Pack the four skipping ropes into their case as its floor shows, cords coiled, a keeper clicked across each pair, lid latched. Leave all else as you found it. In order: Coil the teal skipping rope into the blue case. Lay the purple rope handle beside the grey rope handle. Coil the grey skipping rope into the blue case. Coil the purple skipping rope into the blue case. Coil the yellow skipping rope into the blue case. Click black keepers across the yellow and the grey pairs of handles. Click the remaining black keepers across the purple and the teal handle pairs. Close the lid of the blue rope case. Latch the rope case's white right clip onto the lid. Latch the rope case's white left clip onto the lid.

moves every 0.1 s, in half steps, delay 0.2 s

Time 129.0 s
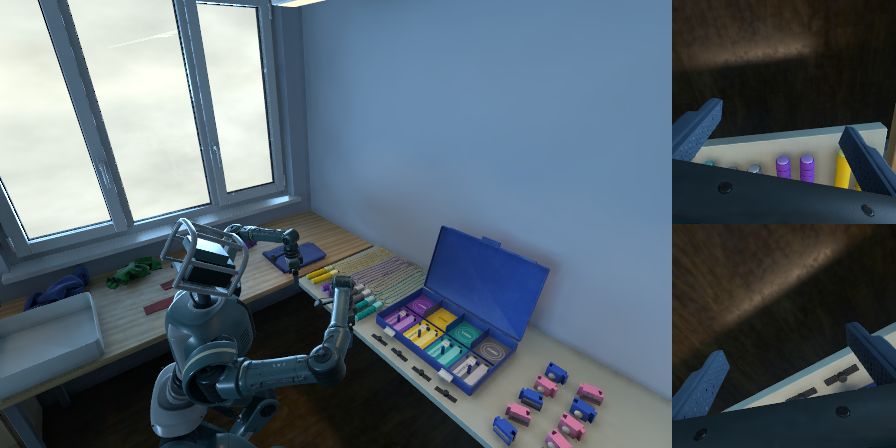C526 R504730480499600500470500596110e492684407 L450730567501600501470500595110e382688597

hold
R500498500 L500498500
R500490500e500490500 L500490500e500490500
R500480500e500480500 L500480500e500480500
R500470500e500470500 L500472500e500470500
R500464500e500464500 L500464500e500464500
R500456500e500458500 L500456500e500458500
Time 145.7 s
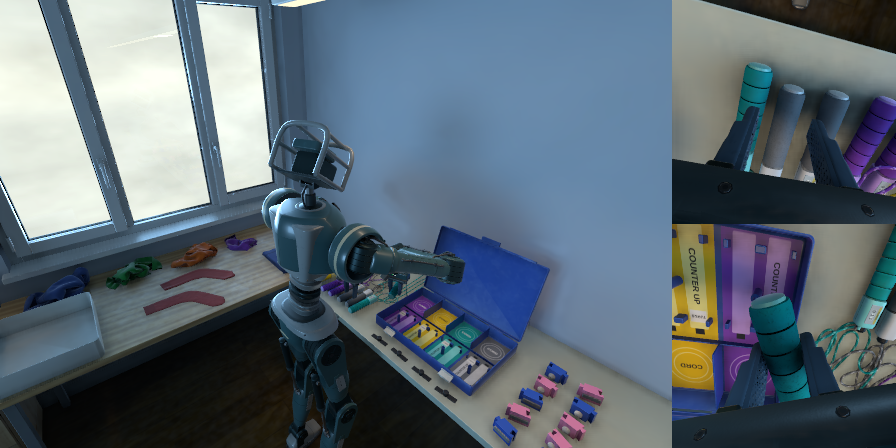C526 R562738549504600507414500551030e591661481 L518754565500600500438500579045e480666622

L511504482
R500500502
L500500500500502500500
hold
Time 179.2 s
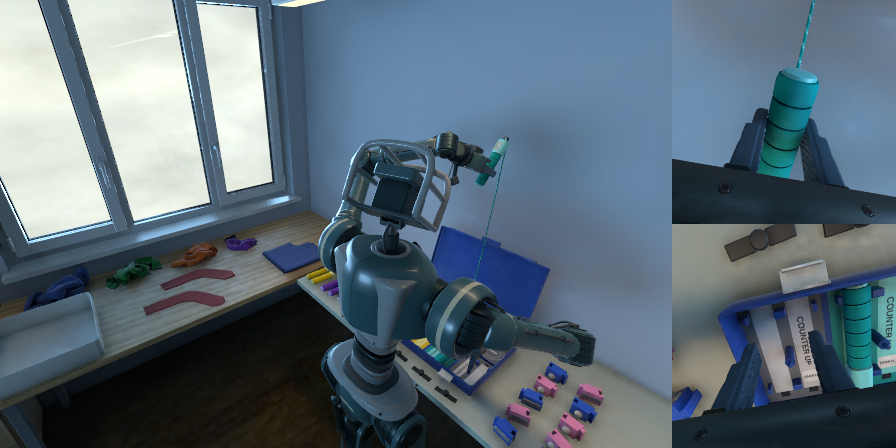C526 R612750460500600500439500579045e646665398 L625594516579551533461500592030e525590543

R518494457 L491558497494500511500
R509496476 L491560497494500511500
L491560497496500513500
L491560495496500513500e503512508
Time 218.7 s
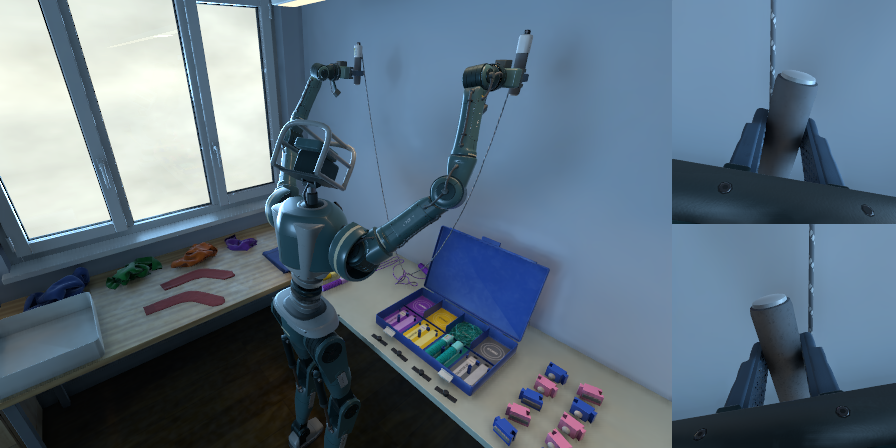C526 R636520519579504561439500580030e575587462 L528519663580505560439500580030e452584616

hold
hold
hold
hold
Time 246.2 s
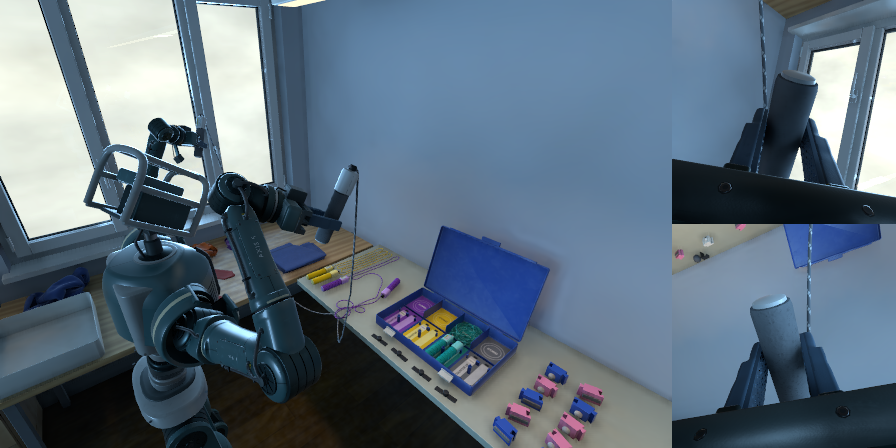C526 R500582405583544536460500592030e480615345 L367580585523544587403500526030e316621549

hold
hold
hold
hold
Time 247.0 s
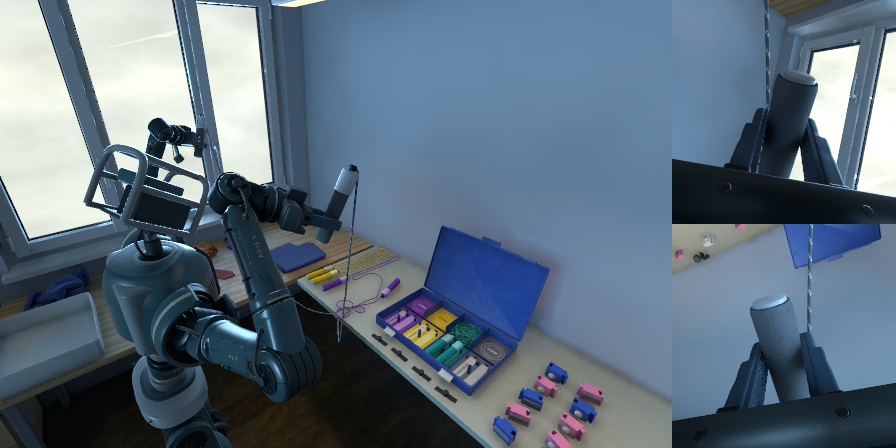C526 R500582406583544536460500592030e480615345 L367580585523544587403500526030e316621549

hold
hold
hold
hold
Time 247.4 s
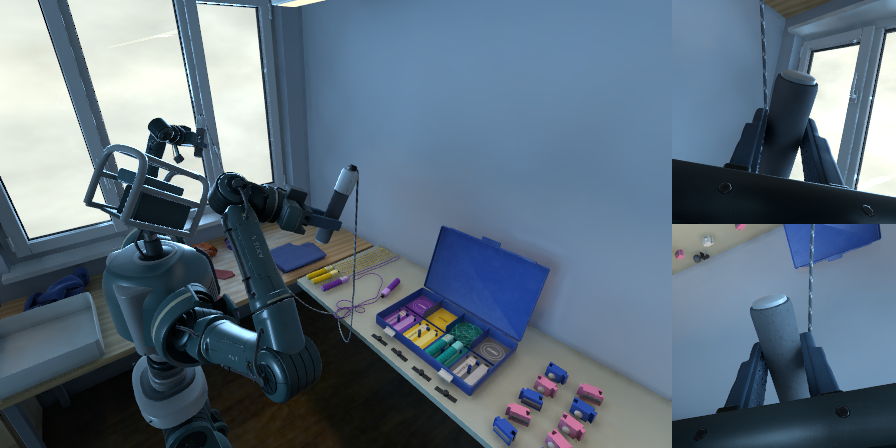C526 R500582406583544536460500592030e480615345 L367580585523544587403500526030e316621549

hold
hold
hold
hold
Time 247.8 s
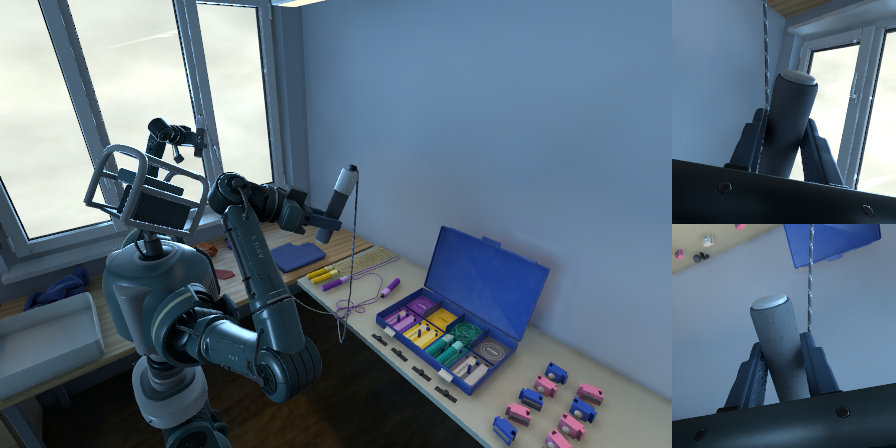C526 R500582406583544536460500592030e480615345 L367580585523544587403500526030e316621549

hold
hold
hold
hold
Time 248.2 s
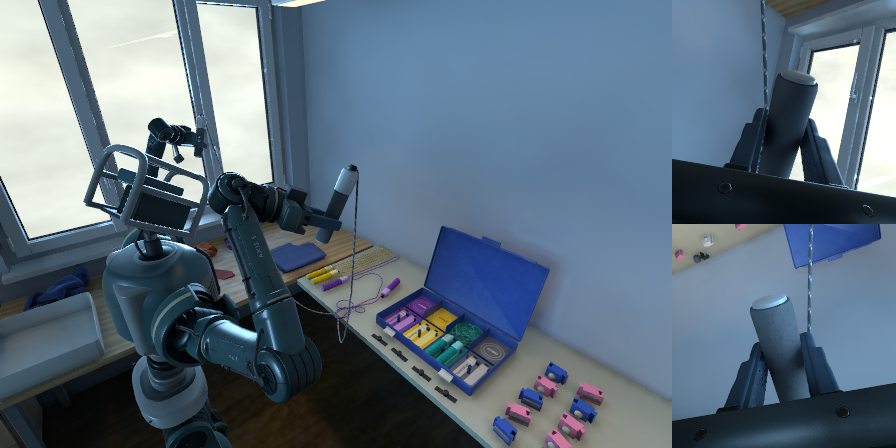C526 R500582406583544536460500592030e480615345 L367580585523544587403500526030e316621549

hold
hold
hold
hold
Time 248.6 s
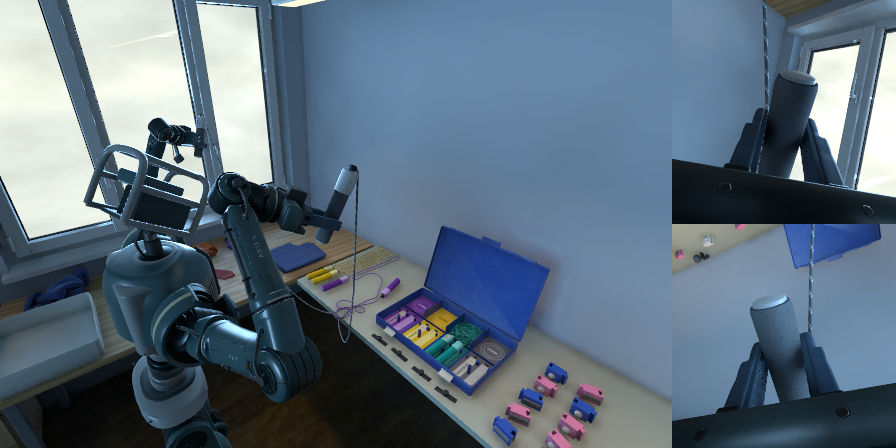C526 R500582406583544536460500592030e480615345 L367580585523544587403500526030e316621549

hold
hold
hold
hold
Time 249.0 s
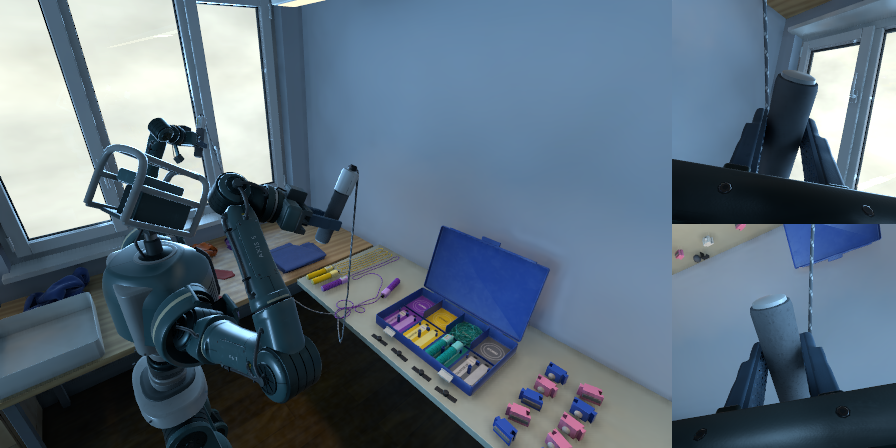C526 R500582406583544536460500592030e480615345 L367580585523544587403500526030e316621549

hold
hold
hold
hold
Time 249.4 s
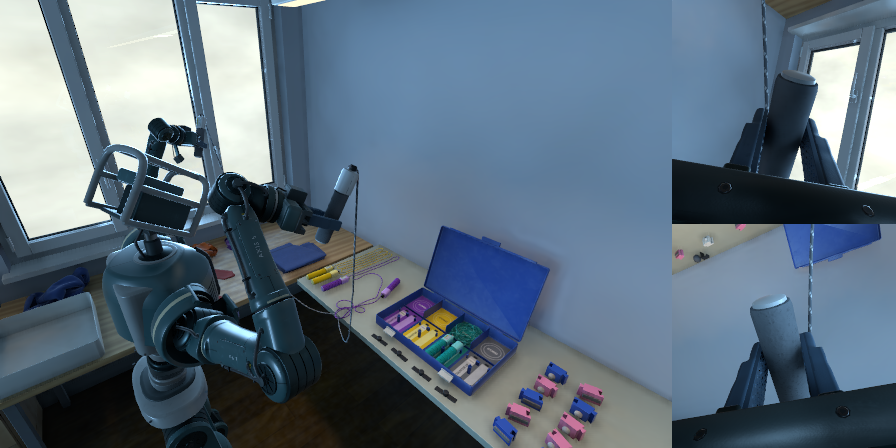C526 R500582406583544536460500592030e480615345 L367580585523544587403500526030e316621549

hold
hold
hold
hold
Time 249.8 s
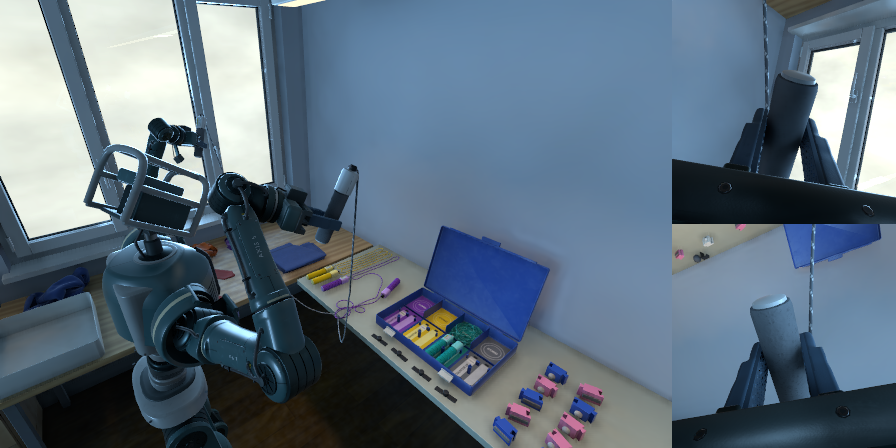C526 R500582406583544536460500592030e480615345 L367580585523544587403500526030e316621549

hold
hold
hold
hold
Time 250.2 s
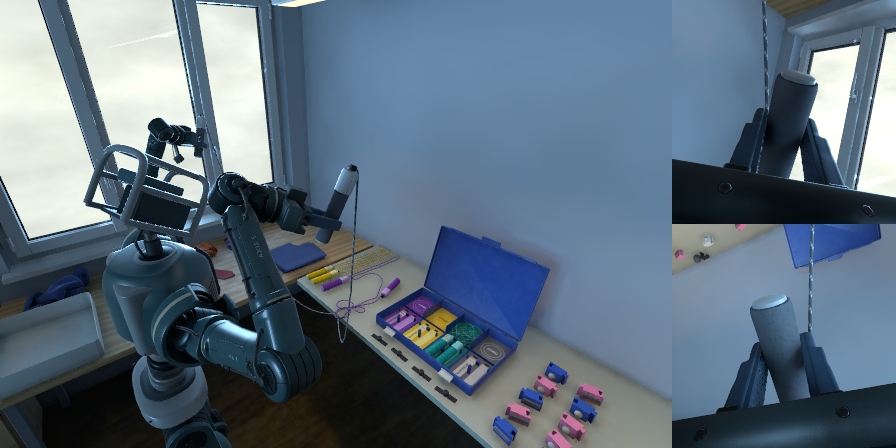C526 R500582406583544536460500592030e480615345 L367580585523544587403500526030e316621549

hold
B499500500
B492498500
B480494500
B466489500
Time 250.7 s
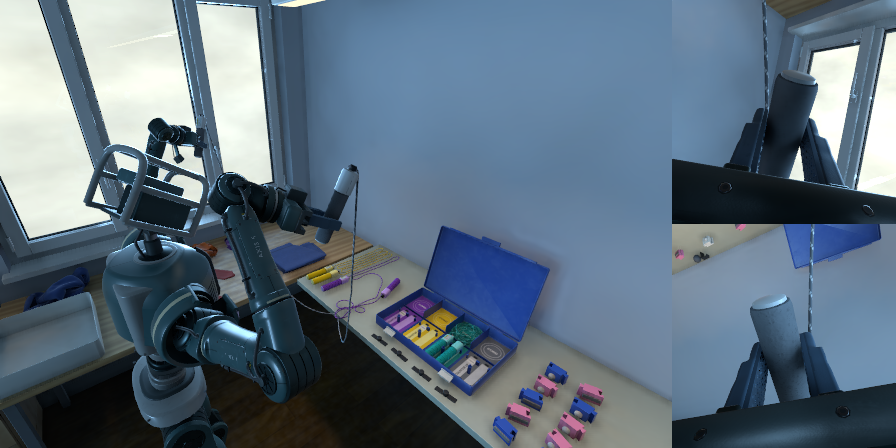C526 R499582405582544536460500592030e479615344 L366581584523544587403500526030e316621548

B454486499
B446483499
B443482499
B443482499
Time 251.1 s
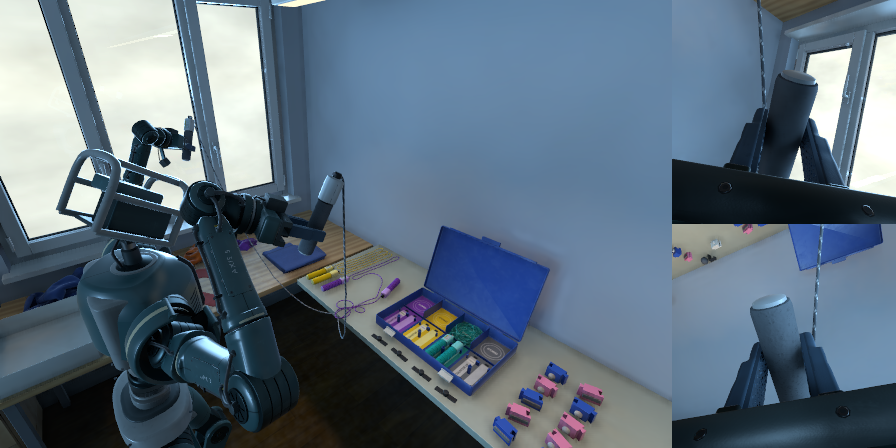C526 R486582386583543536460500592030e468615328 L353580565523544587403500526030e305621532

B446484499
B453486500
B461488500
B474492500
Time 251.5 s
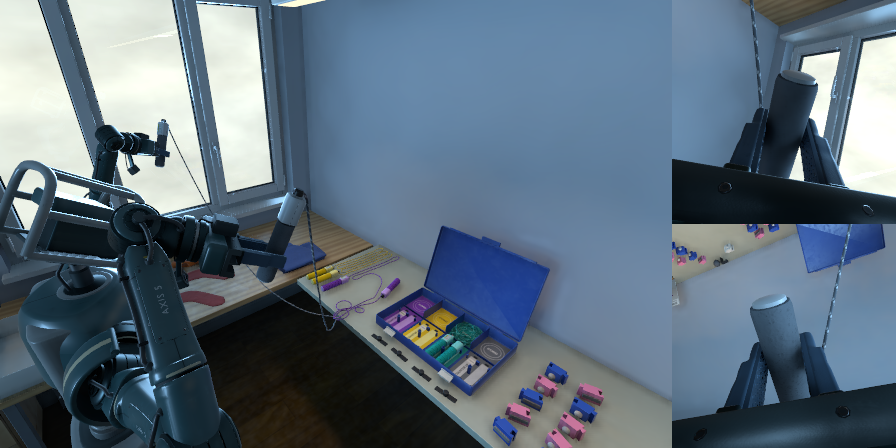C526 R473582368583543536461499592030e453615308 L341580548523544587403500526030e291621512

B487496500
hold
hold
hold
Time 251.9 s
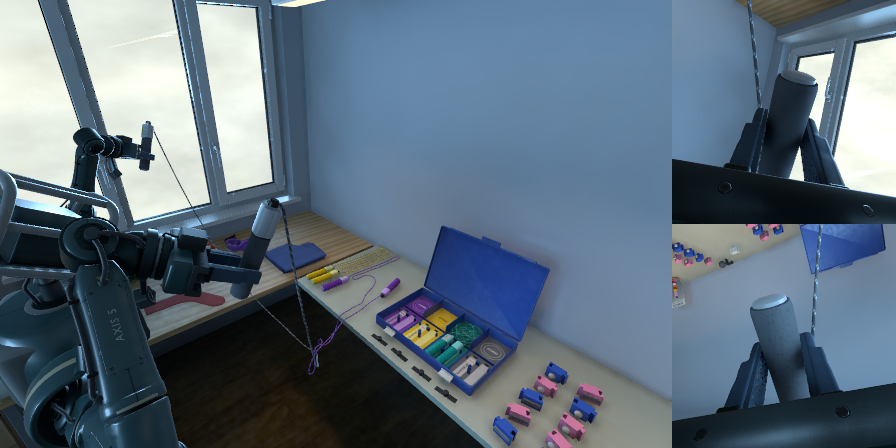C526 R469582362583543536461499592030e449615301 L336580541524544587403500526030e286621506

hold
hold
hold
hold
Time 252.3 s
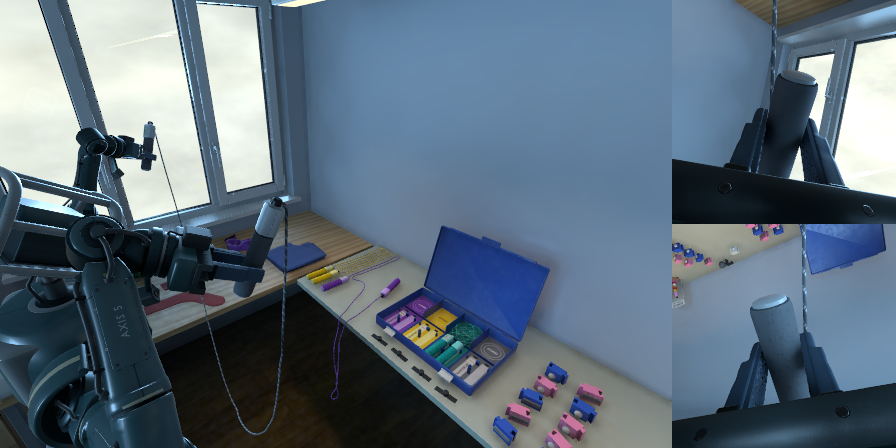C526 R469582362583543536461500592030e449615302 L337580542523544587403500526030e287621506

hold
hold
hold
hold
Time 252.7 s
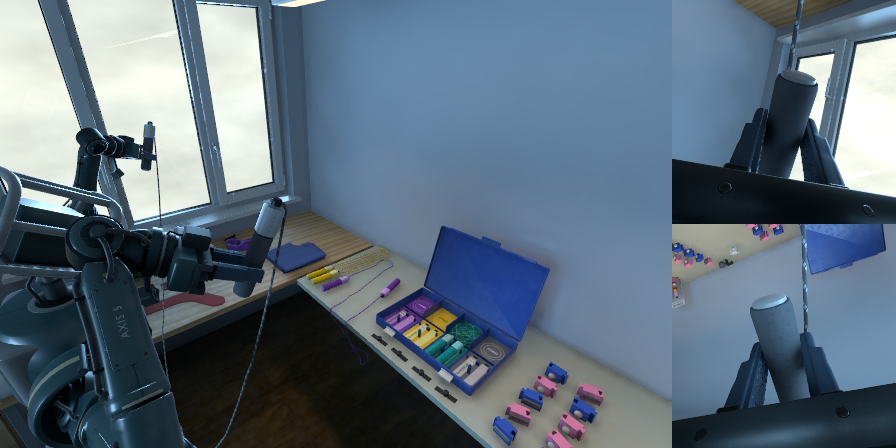C526 R469582362583544536461500592030e449615302 L337580542523544587403500526030e286621506

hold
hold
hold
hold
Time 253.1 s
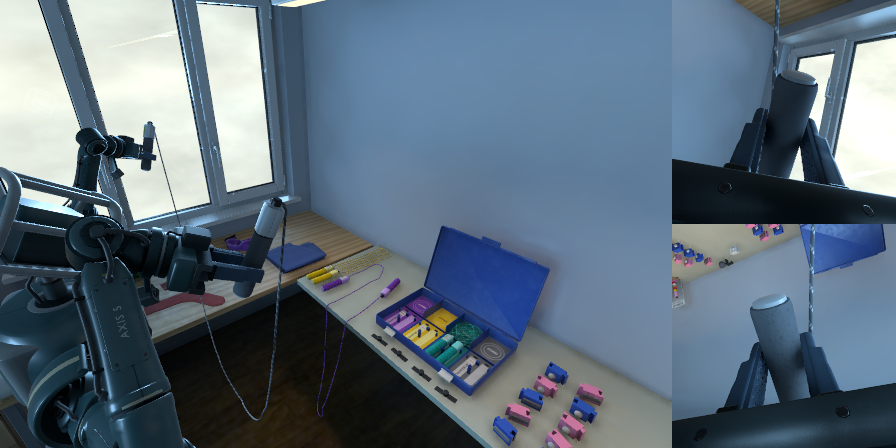C526 R469582362583544536461500592030e449615302 L337580542523544587403500526030e286621506

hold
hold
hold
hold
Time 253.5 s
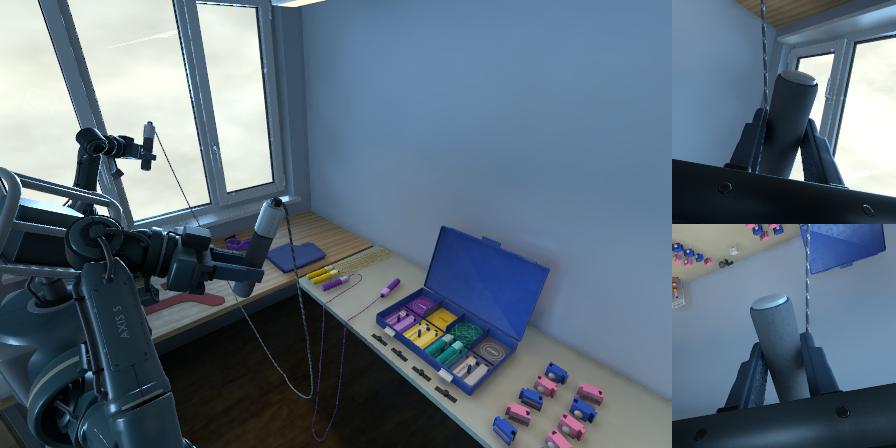C526 R469582362583544536461500592030e449615302 L337580542523544587403500526030e286621506

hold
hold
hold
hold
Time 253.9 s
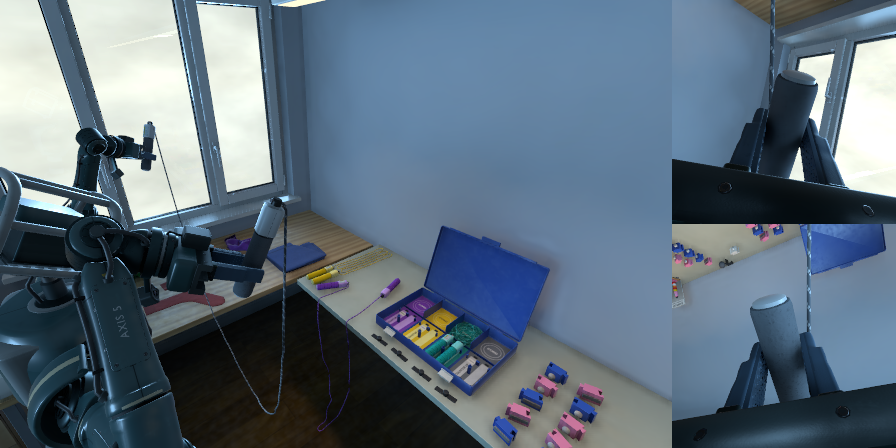C526 R469582362583544536461500592030e449615302 L337580542523544587403500526030e286621506

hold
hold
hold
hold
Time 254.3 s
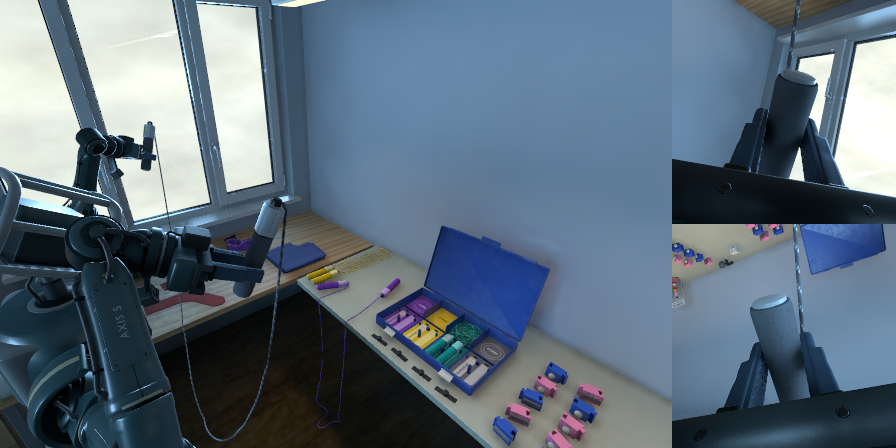C526 R469582362583544536461500592030e449615302 L337580542523544587403500526030e286621506

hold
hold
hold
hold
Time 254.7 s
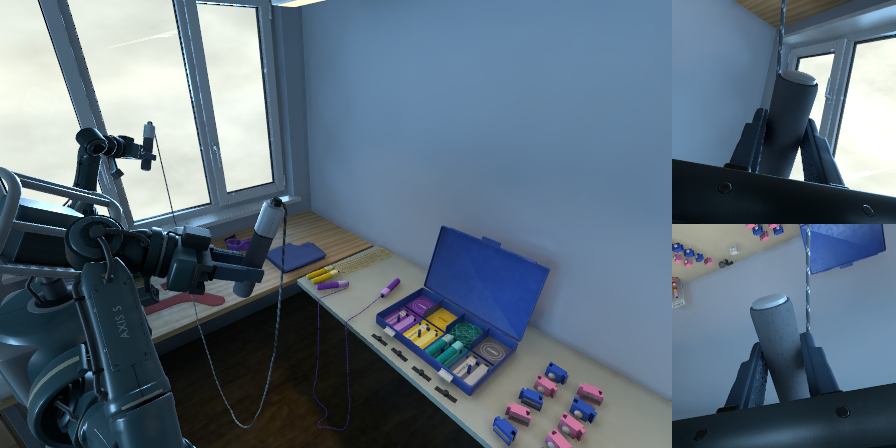C526 R469582362583544536461500592030e449615302 L337580542523544587403500526030e286621506

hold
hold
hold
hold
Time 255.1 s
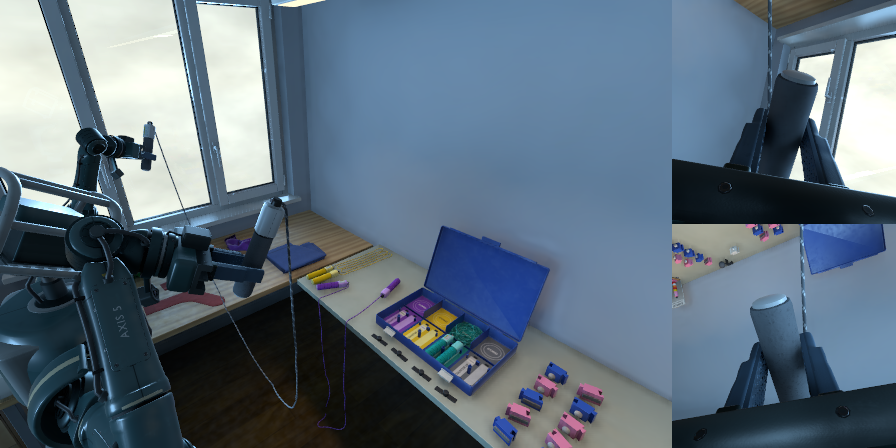C526 R469582362583544536461500592030e449615302 L337580542523544587403500526030e286621506

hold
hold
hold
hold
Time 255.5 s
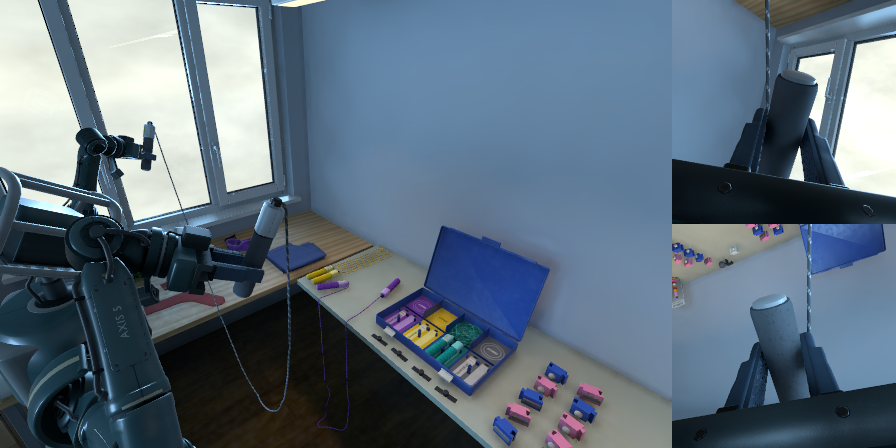C526 R469582362583544536461500592030e449615302 L337580542523544587403500526030e286621506

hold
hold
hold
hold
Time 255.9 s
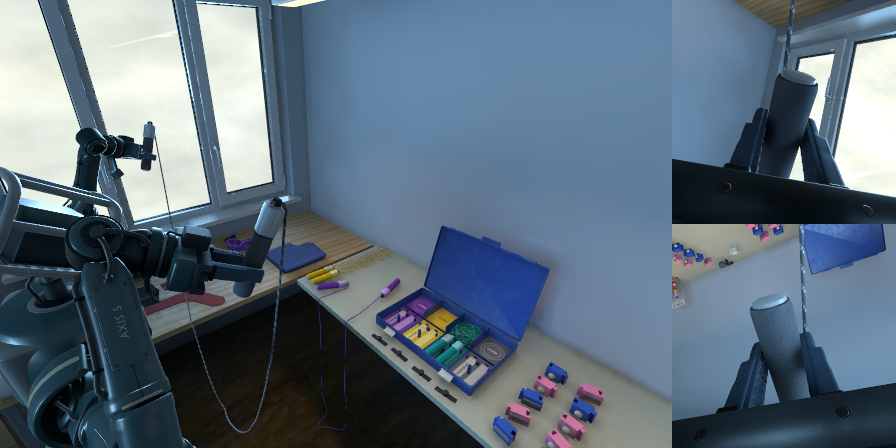C526 R469582362583544536461500592030e449615302 L337580542523544587403500526030e286621506

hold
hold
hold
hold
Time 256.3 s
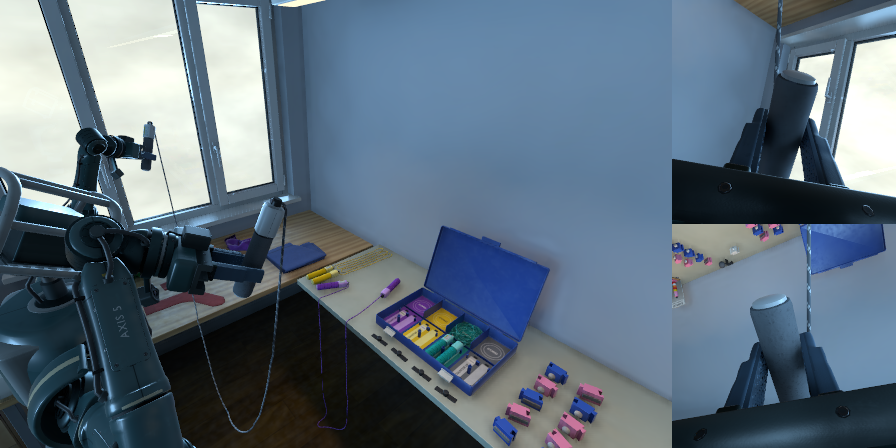C526 R469582362583544536461500592030e449615302 L337580542523544587403500526030e286621506

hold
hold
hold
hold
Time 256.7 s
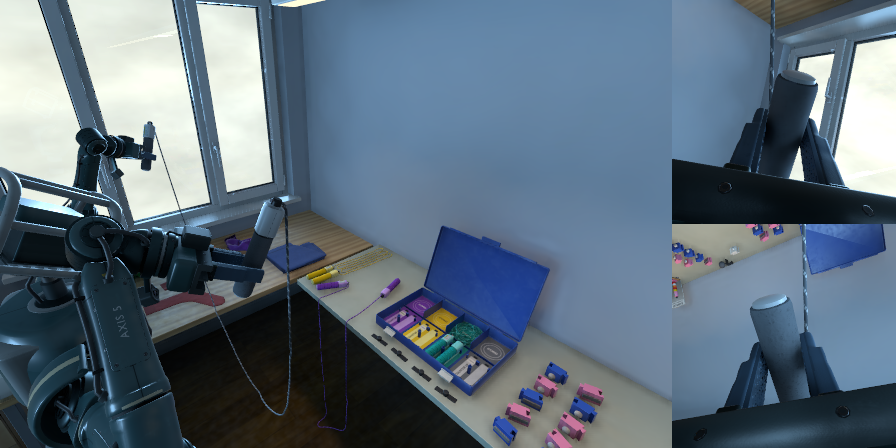C526 R469582362583544536461500592030e449615302 L337580542523544587403500526030e286621506

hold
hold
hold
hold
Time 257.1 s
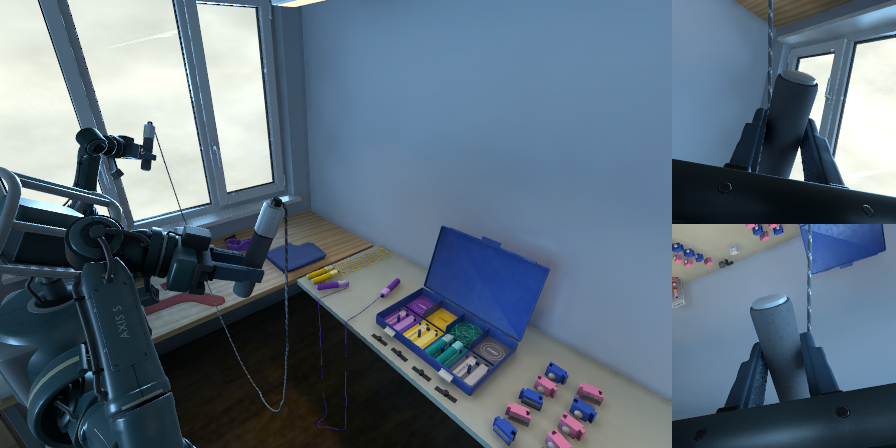C526 R469582362583544536461500592030e449615302 L337580542523544587403500526030e286621506

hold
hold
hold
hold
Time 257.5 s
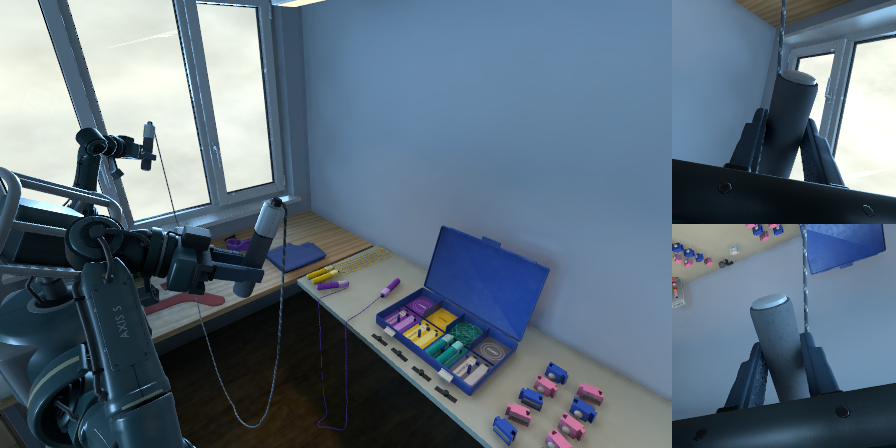C526 R469582362583544536461500592030e449615302 L337580542523544587403500526030e286621506

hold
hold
R512482510502498498500 L516486500502504498500
R525464520503496493500 L535468501506510497500
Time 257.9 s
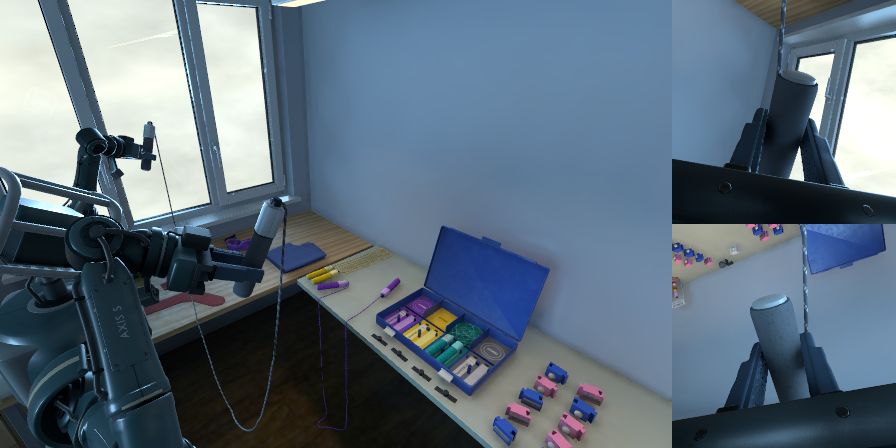C526 R469582362583544536461500592030e449615302 L337580542523544587403500526030e286621506

R537448533505494491500 L551452502507514495500
R544436538506492489500 L561444503509516493500
R547430541508492487500 L565438502511518492500
R547430541508492487500 L567438500513520492500
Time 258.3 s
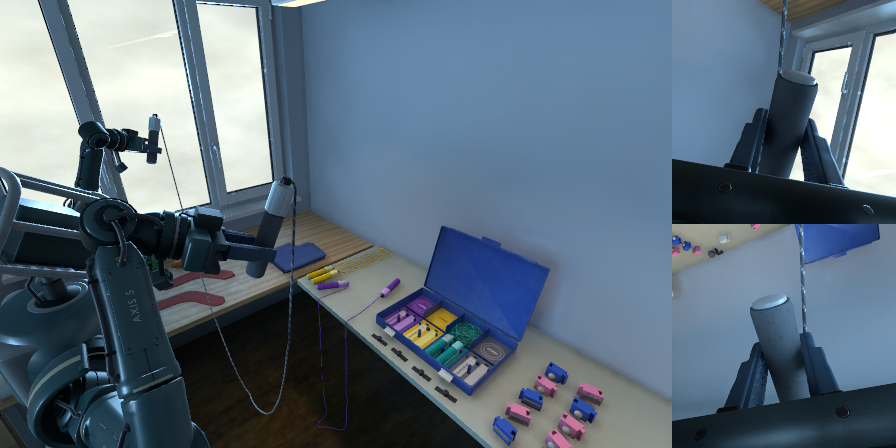C526 R476571369583538541457499590030e451610307 L347571542533539586406502535030e292615507

R547430539506492487500 L567438500511520492500
R545430540506492487500e503470532 L565438500511518494500
R545430542508492487500 L565438500511518494500e531464493
R545430540508492487500 L565438500511518492500
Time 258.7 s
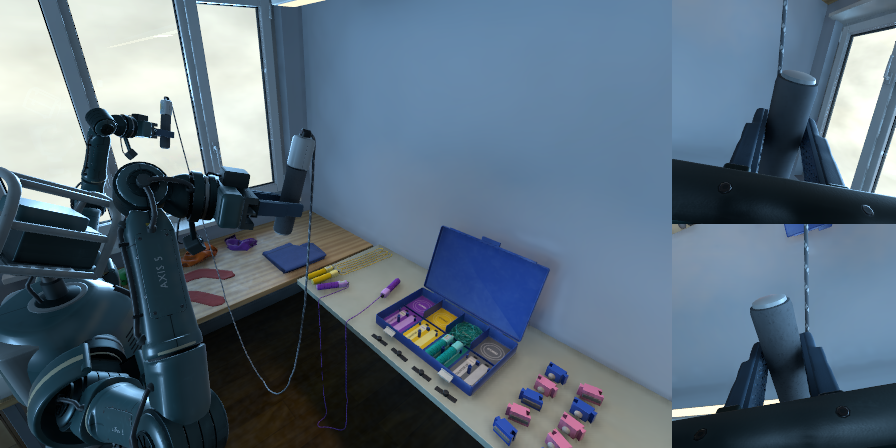C526 R487556378583528547451499587030e453604315 L361558542547530583413503548030e300607507

R547430539506492487500 L565436500511520492500
R547430539508492487500 L567438500511520492500
R545430540508492487500 L565440500511518492500
R545430540508492487500 L564438498511518492500
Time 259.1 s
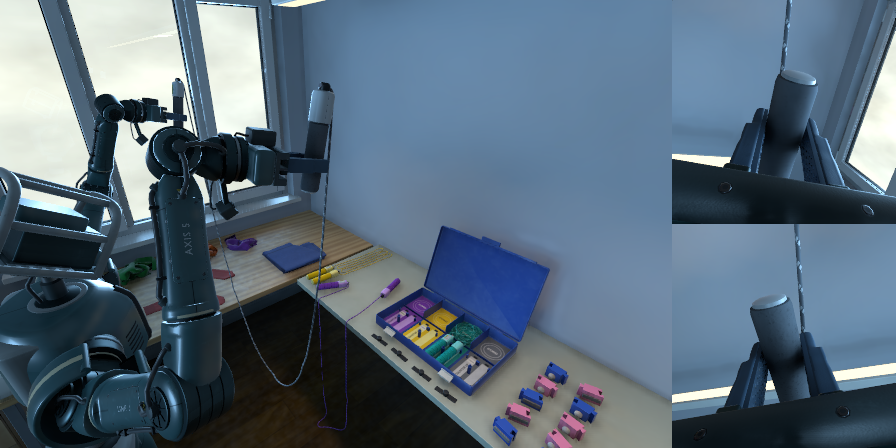C526 R497541386582518554446499584030e453598324 L375544542560522577421503561030e308600505

R545432540506494489500 L564438498511518492500
R544432538506494489500 L564438498511518492500
R535444531506494489500 L565438500511518492500
R526458522505496491500 L561440499511518492500
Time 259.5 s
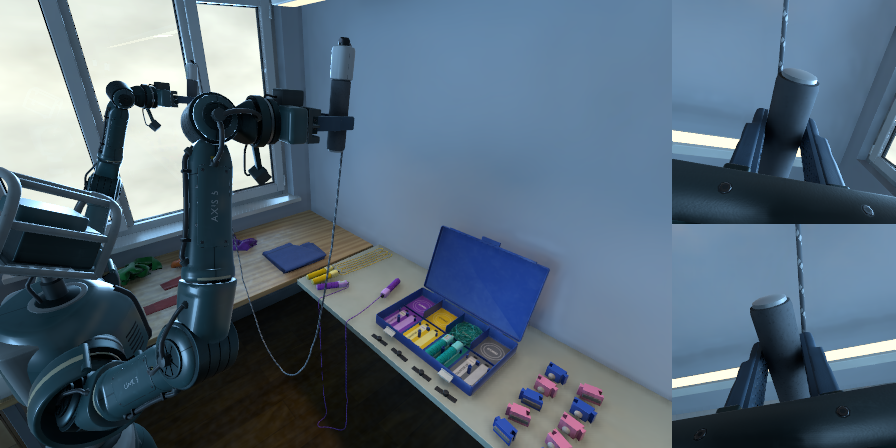C526 R507526395580509559441500581030e451590337 L390531542571513569430502571030e319592502

R514476510503498495500 L550450496509514493500
L536464497507510495500
L518480499
L504492499502502498500
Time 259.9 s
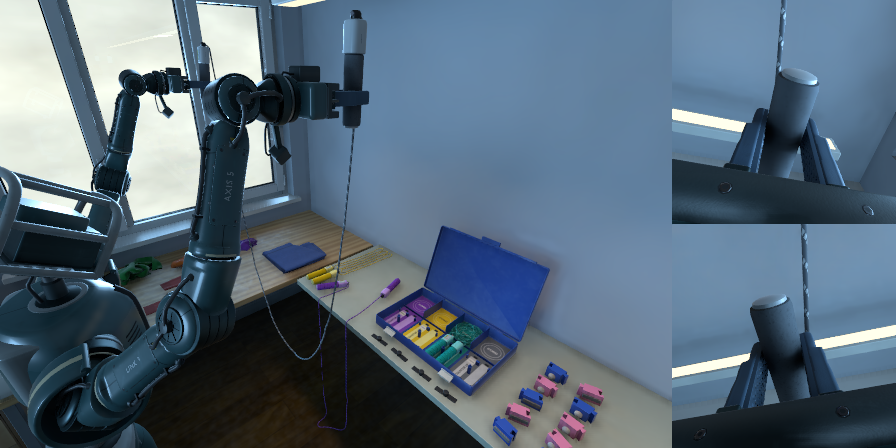C526 R510520398579504561439500579030e450587342 L401520542579505562438500579030e329586497

hold
hold
L500500500
R500500500
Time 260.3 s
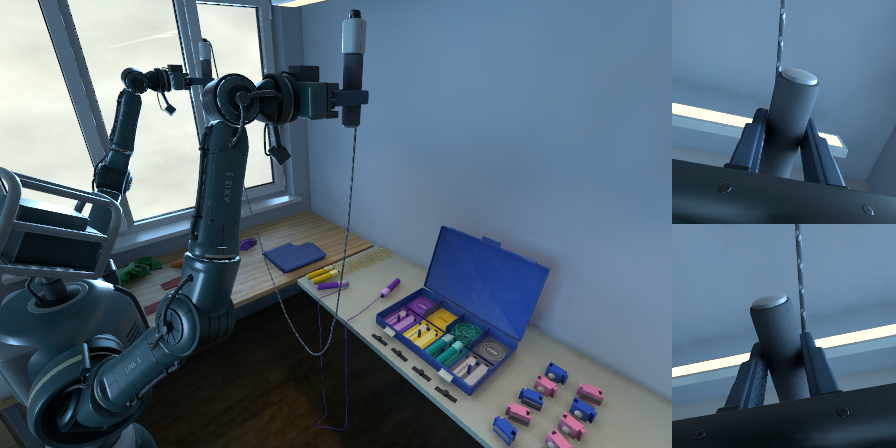C526 R510520398579504561439500579030e450587342 L401519542579504561439500579030e330586496

hold
hold
hold
R500500500 B502500500
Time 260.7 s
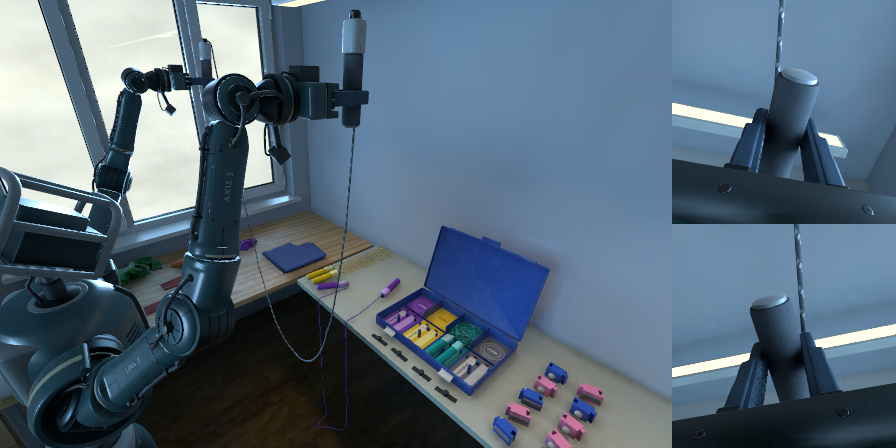C526 R510520398579504561439500579030e450587342 L402519542579504561439500579030e330586496

B505498500
B509495500
B514491500
B520488500
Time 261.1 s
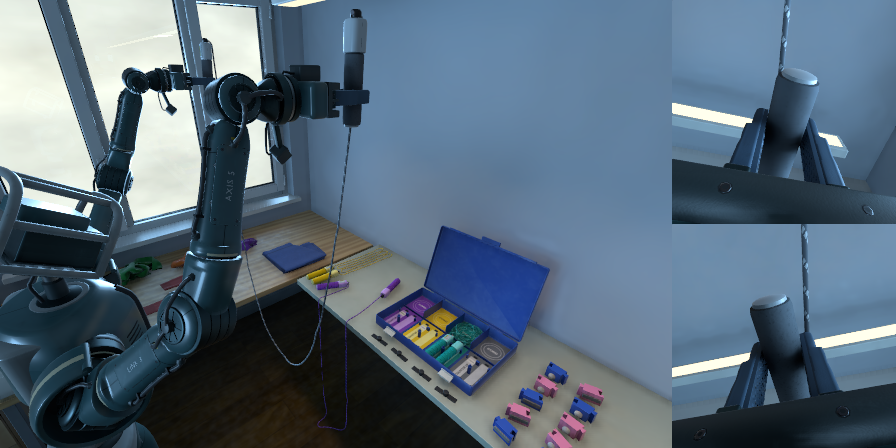C526 R512520399579504561439500579030e452587342 L403519542579504561439500579030e332586497

B525486500
B529484500
B533482500
B538479501
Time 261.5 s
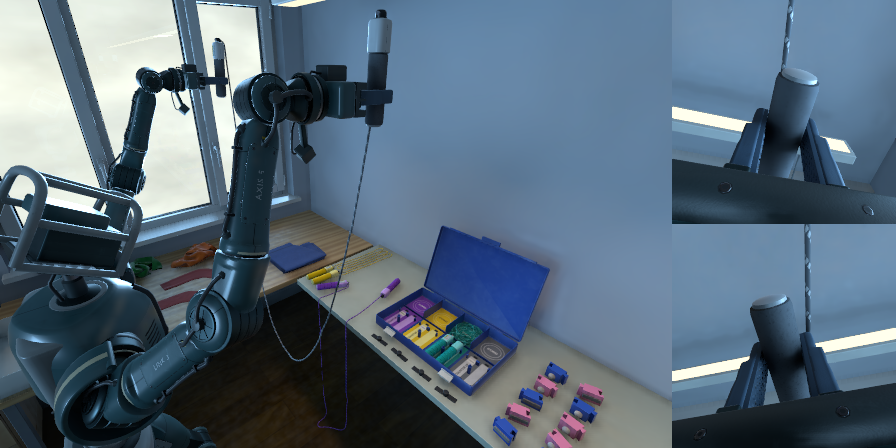C526 R524520400579504561439500579030e463587344 L415519544579504561439500579030e344586498

B542477501
B546475500
B549473500
B552471500
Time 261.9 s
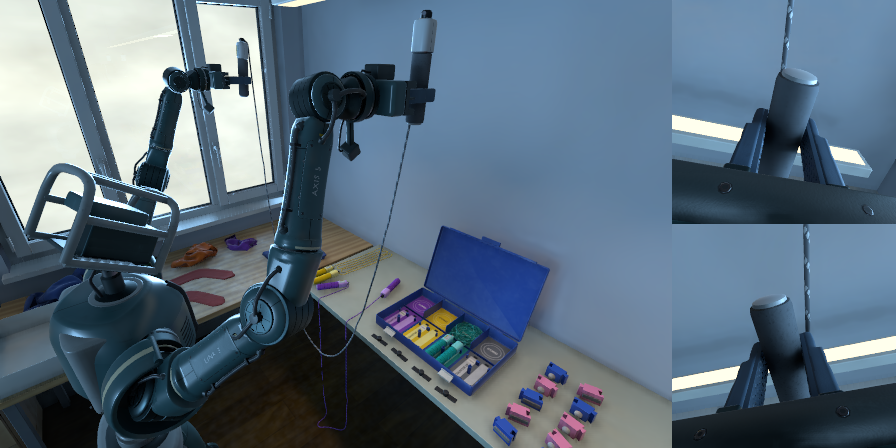C526 R544520403579504561439500579030e484587347 L435519547579504561439500579030e364586501

B554469500
B557468500
B560467501
B562466501
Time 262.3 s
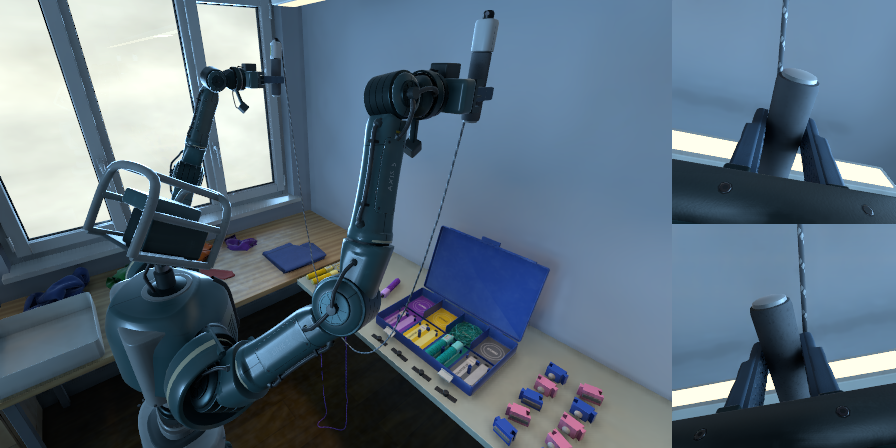C526 R571520407579504561439500579030e510587351 L462519550579504561439500579030e391586505

B563465500
B564464500
B565464500
B565464500
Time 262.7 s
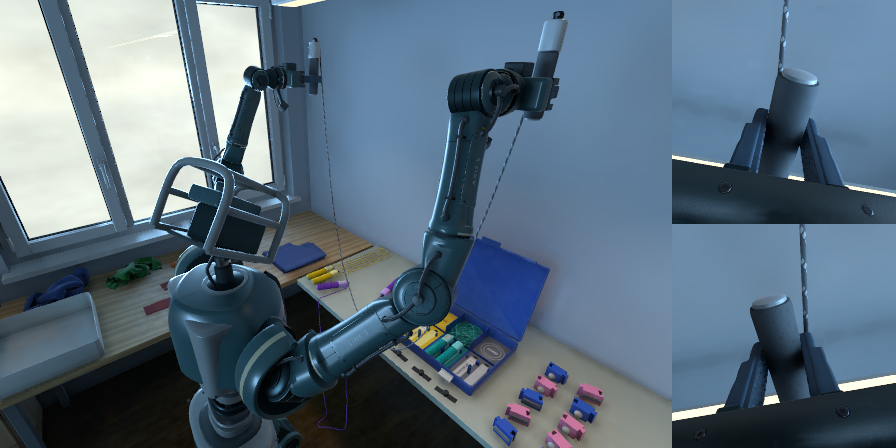C526 R602520412579504561439500579030e541587356 L493519555579504561439500579030e421586510

B564464500
B563464501
B563465501
B561466500
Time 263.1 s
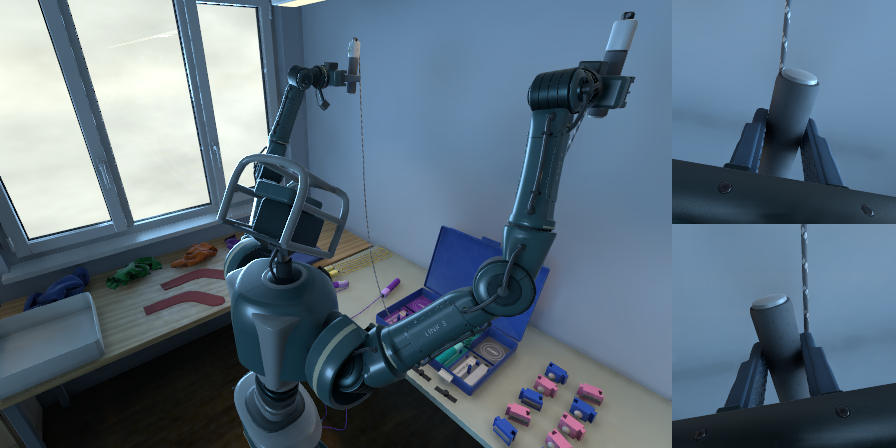C526 R634520417579504561439500579030e574587360 L525519560579504561439500579030e453586514

B560467500
B557468500
B556469501
B553471501
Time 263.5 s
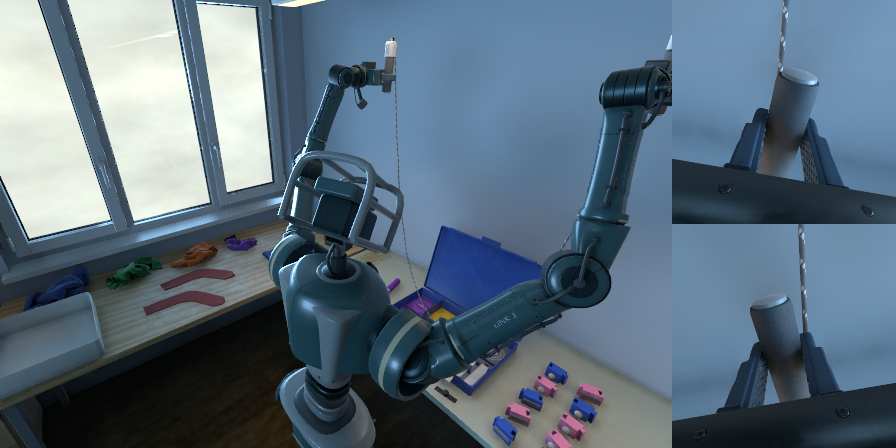C526 R667521422579505561439500579030e603587365 L558519565579504561439500579030e483586519

B550473500
B545474500
B542476500
B539478500
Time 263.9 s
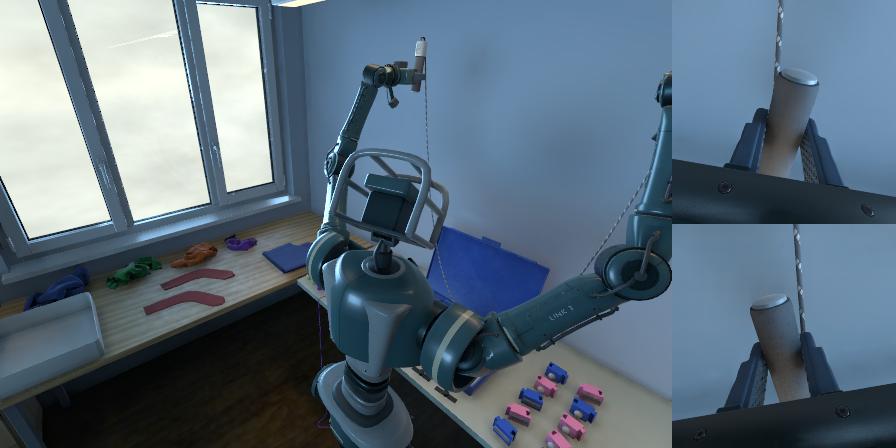C526 R689521426579505561439500579030e628587369 L579519568579504561439500579030e507586522

B535481500
B530484500
B525486500
B520488500
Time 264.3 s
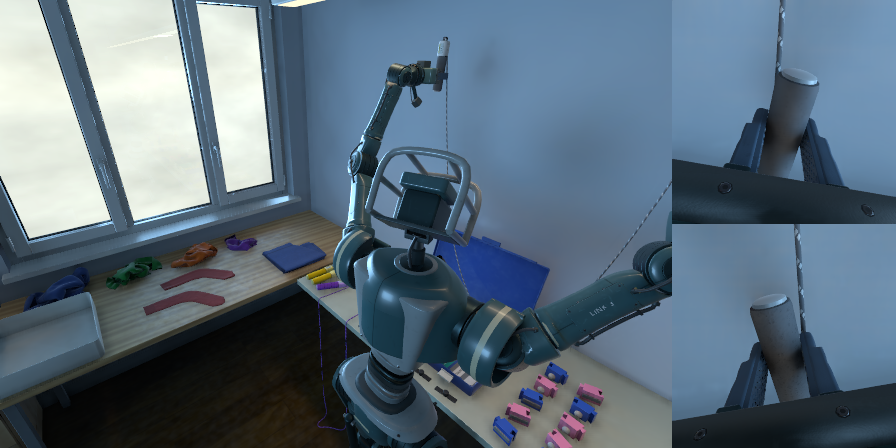C526 R706521428579505561439500579030e645587371 L597519571579504561439500579030e525586525

B515491501
B510495500
B506497500
hold
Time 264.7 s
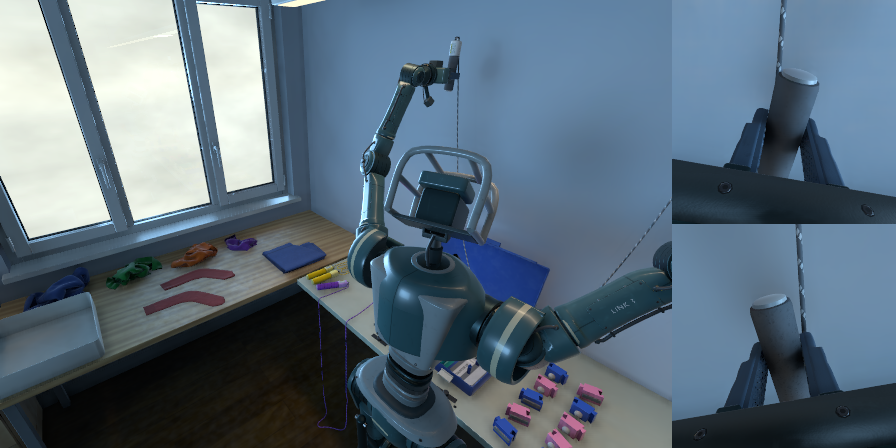C526 R714521429579505561439500579030e653587372 L605519572579504561439500579030e533586526

hold
hold
hold
hold
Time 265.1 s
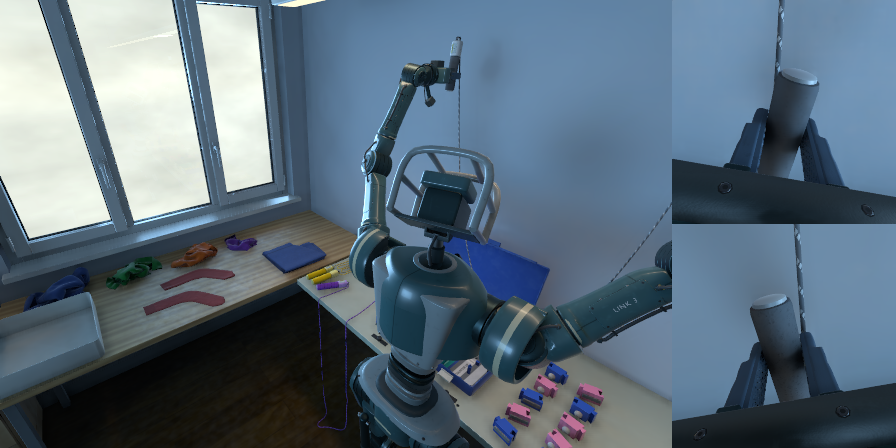C526 R714520429579504561439500579030e654587373 L604519572579504561439500579030e533586526

hold
hold
hold
hold
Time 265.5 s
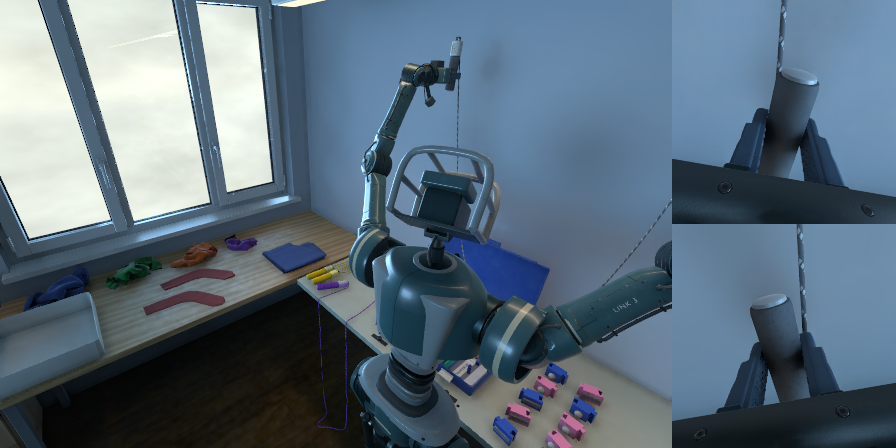C526 R714520429579504561439500579030e654587373 L605519572579504561439500579030e533586526

hold
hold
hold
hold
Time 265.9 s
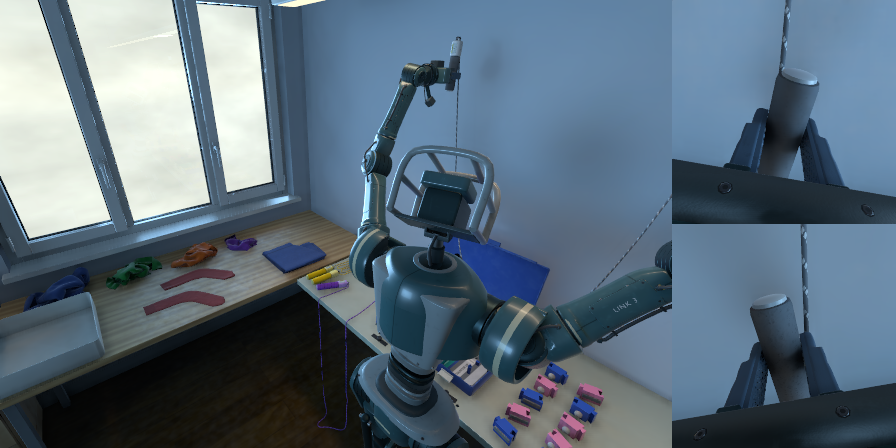C526 R714520429579504561439500579030e654587373 L605519572579504561439500579030e533586526

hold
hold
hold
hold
